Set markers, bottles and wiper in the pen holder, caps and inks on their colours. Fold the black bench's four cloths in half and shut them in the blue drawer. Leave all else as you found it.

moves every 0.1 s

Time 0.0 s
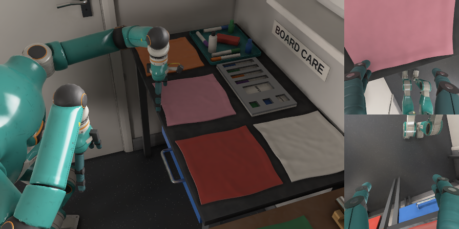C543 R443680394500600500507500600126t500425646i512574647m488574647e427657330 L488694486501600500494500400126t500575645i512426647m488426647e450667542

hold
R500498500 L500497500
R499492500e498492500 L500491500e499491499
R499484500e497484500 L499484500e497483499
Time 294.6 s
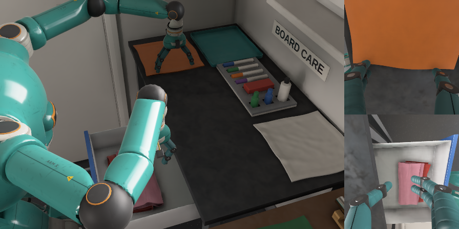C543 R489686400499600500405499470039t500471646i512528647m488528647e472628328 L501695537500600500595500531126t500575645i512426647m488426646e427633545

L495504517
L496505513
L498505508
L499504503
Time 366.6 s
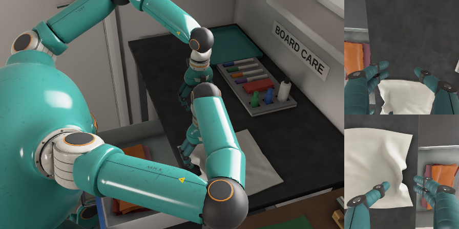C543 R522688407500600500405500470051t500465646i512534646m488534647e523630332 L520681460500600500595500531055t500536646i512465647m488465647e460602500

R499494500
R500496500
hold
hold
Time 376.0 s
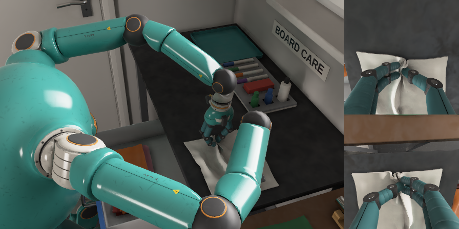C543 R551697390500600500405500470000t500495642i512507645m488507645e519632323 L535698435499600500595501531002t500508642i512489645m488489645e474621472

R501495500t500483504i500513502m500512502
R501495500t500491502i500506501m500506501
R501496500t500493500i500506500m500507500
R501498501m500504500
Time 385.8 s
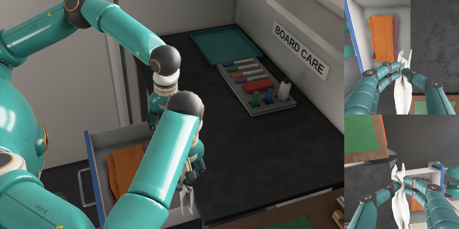C543 R504665366500600500402500479003t500490643i512511645m488510645e476623303 L493667412500600500598500521002t500508643i512490645m488490645e439601462

B440508477
Li500515493 B445508479
Ri500485494 B452507482
B460505485
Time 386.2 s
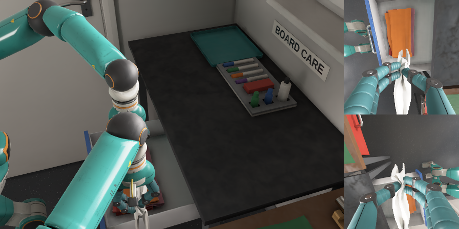C543 R478665352500600500401500485003t500490643i512510645m488510645e446623290 L470667398500600500599500515001t500508643i512490645m488490645e419600451

B472504489
R502501500500500500500m500486494 B483502493
hold
hold
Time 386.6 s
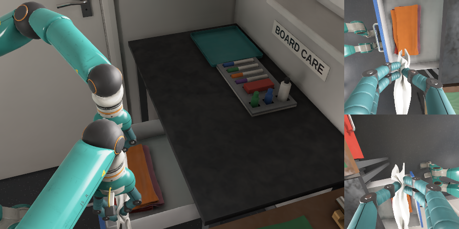C543 R472665348500600500401500487003t500490643i512510645m488510645e435623286 L464667395500600500599500514001t500508643i512490645m488491645e412600447

B500500500
hold
Rm500486494
hold
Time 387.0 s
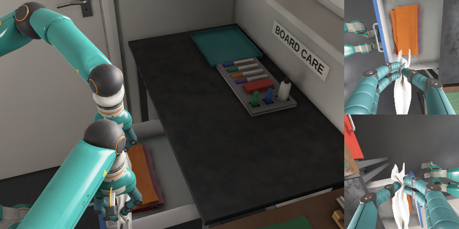C543 R472665348500600500401500487003t500490643i512510645m488510645e435623286 L464667395500600500599500514001t500508643i512490645m488491645e412601447

hold
hold
hold
hold
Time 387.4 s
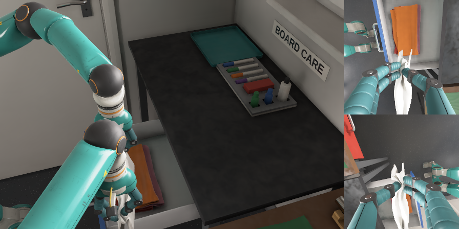C543 R472665348500600500401500487003t500490643i512510645m488510645e435623286 L465667395500600500599500514001t500508643i512490645m488491645e412601447

hold
hold
hold
hold
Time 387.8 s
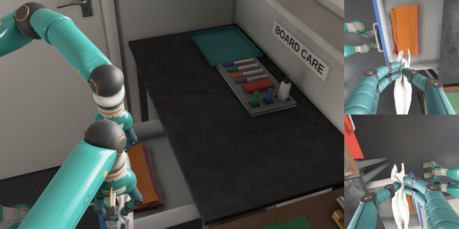C543 R472665348500600500401500487003t500490644i512510645m488510645e435623286 L465667395500600500599500514001t500508643i512490645m488491645e412601447

hold
hold
hold
hold
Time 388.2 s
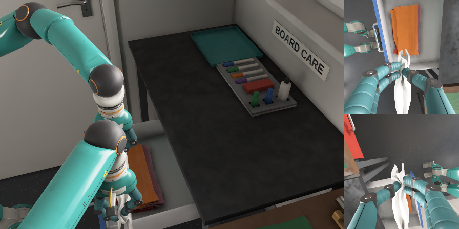C543 R472665348500600500401500487003t500490644i512510645m488510645e435623286 L465667395500600500599500514001t500508643i512490645m488491645e412601447

hold
hold
hold
hold
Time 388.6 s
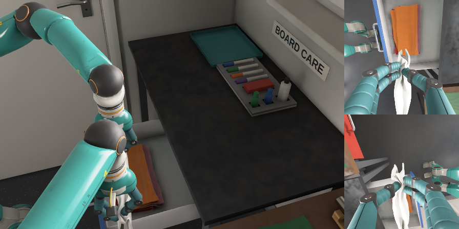C543 R472665348500600500401500487003t500490644i512510645m488510645e435623286 L465667395500600500599500514001t500508643i512490645m488491645e412601447

hold
hold
hold
hold
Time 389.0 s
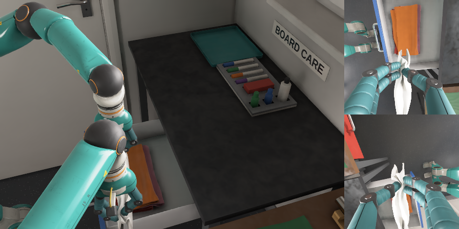C543 R472665348500600500401500487003t500490644i512510645m488510645e435623286 L465667395500600500599500514001t500508643i512490645m488491645e412601447

hold
hold
hold
hold
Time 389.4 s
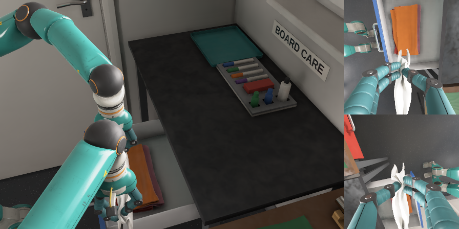C543 R472665348500600500401500487003t500490644i512510645m488510645e435623286 L465667395500600500599500514001t500508643i512490645m488491645e412601447

hold
hold
hold
hold
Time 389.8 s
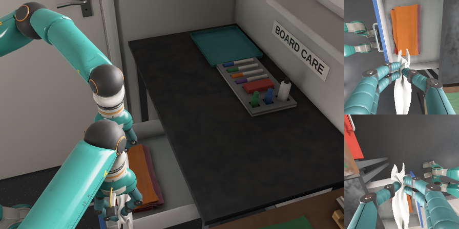C543 R472665348500600500401500487003t500490644i512510645m488510645e435623286 L465667395500600500599500514001t500508643i512490645m488491645e412601447

hold
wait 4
R498501508500499501500 L497501508500499501500
R497501517500498502500 L493501517500498502500
R496501525499497503500 L491501525499497503500
